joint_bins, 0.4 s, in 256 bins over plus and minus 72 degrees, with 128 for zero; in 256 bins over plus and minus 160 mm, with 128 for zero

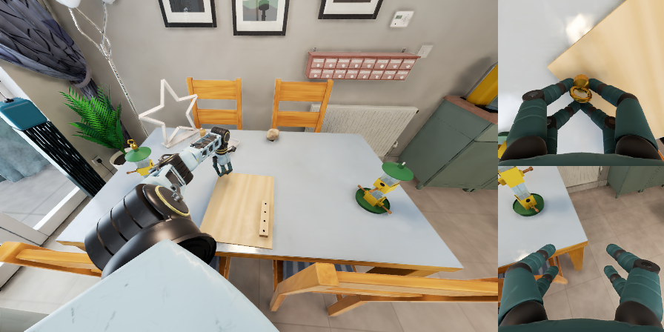R joints 72 55 -88 63 113 -30 54, 684 -353 181, 67 33 -67, 45 -89 1, 71, tips 19 -44 131, 19 44 131, -19 44 131, -19 -44 131. L joints 24 57 -12 52 56 -87 69, 405 610 67, -7 -1 -100, 8 -100 0, 16, tips 19 16 130, 19 -16 131, -19 -6 130, -19 4 130. Torso joints 753. Base. Head 49 43. Camera 108 63 688, 48 55 -69, 75 -66 0

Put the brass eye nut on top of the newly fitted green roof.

128 128 128 128 128 128 128 162 128 128 128 128 128 128 128 128 128 128 128 128 127 133 126 133 133 126 131 2 128 128 128 128 128 128 128 128 128 128 128 128 127 128 128 128 128 128
